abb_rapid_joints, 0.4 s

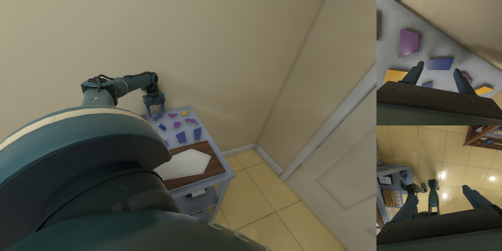R joints -12 125 34 125 -52 85 -133, 320 -266 296, 0 0 -100, 0 -100 0, 110. L joints 53 82 -64 52 93 -79 56, 346 705 44, 0 0 -100, 100 -4 0, 74. Torso joints 324. Base. Head 52 40. Camera 82 67 502, 48 60 -64, 78 -62 0
T_ROB_R: MoveAbsJ [-12.1,124.9,34.4,124.8,-51.6,84.8,-132.5], vmax, fine, tool0;
T_ROB_R: g_MoveTo 110.0;
T_ROB_L: MoveAbsJ [53.1,81.7,-63.6,51.6,92.5,-78.8,56.0], vmax, fine, tool0;
T_ROB_L: g_MoveTo 73.8;
Set_torso [324.5];
Set_base [0.0,0.0,0.0];
Set_head [51.6,40.0];

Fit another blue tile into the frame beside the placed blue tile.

T_ROB_L: MoveAbsJ [51.8,80.3,-63.8,49.6,93.0,-77.2,52.4], vmax, fine, tool0;
Set_base [0.3,0.1,0.0];
